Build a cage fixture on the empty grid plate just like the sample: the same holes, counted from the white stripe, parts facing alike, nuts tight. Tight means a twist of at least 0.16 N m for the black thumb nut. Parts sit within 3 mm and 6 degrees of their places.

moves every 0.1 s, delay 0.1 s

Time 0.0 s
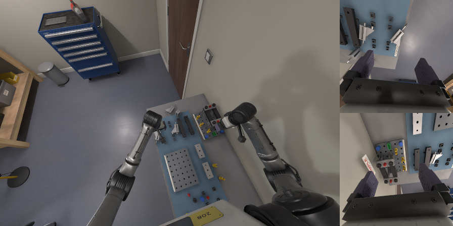C564 R580659304500600500405500470094e620642239 L478678304500600500405500470094e444651232

hold
R500497500 L500497500
R500491500e500491500 L500491500e500491500
R500482500e500482500 L500482500e500482500
R500475501e500477501 L500475501e500476500
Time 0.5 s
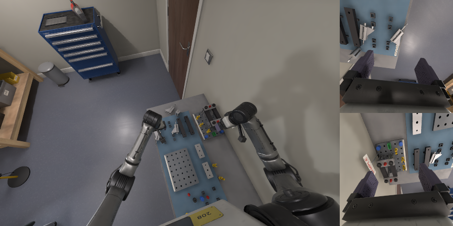C565 R579654304500600500404500470094e619639239 L477673305500600500405500470094e443648234

R500473500e500477502 L500473500e500477501
R500475500e500478501 L500475500e500478501
R500478500e500478500 L500478500e500478500
R500484500e500479498 L500484500e500479499
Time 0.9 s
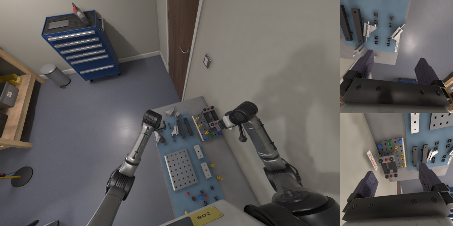C565 R583656303500600500405500469094e623641239 L481675303500600500405500469094e447650231

R500492500e500486497 L500492500e500486498
hold
hold
hold
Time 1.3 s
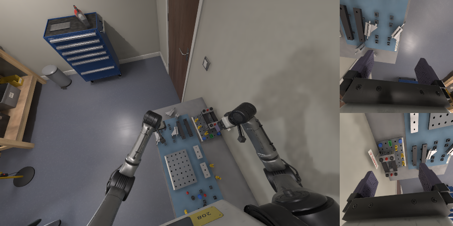C564 R575657304500600500405500469094e616640240 L473676304500600500405500469094e440649232

hold
L489501489501506500500
L476504478501512500500
L464507467502516501500
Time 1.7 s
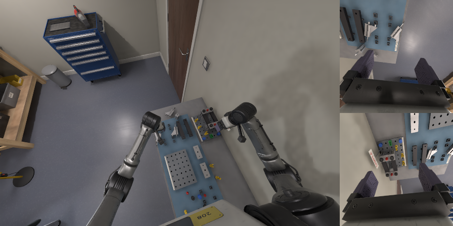C564 R575657305500600500405500469094e616640240 L470676301500600501403500474094e438649230

L461508464502519500500
L459508462502520500500
L458508462502520500500
L458507462502520500500
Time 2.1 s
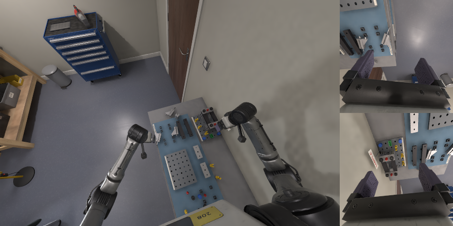C564 R575657304500600500405500469094e616640240 L454679286500600504400500501094e421652215

L458508461502521500500
L458508462502520500500
L459508462502520499500
L459507462502520499500
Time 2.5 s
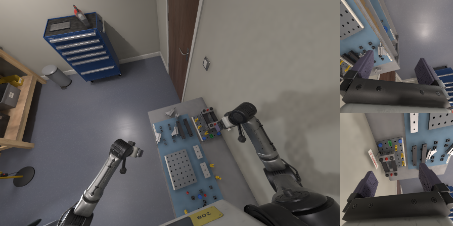C564 R575657304500600500405500469094e616640240 L437682270502600507405500530094e401647197

L459507461502520499500
L459508462502520499500
L459508462502520498500
L458507461502520498500
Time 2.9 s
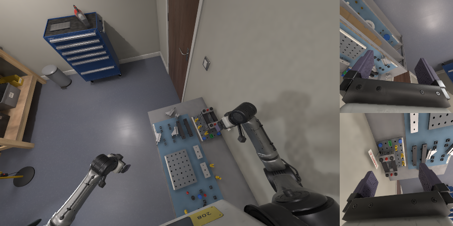C564 R575657304500600500405500469094e616640240 L420685254506599509418500557094e384634179

L459507461502520498500
L459507462502520498500
L459508462502520498500
L459508461501520498500
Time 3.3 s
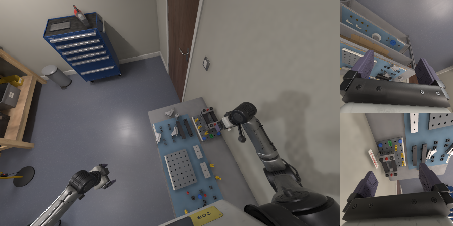C564 R575657304500600500405500469094e616640240 L403689238512599509438500578094e370613165

L460507460501520498500
L459507461501521498500
L458507461501521498500
L459508461501520498500
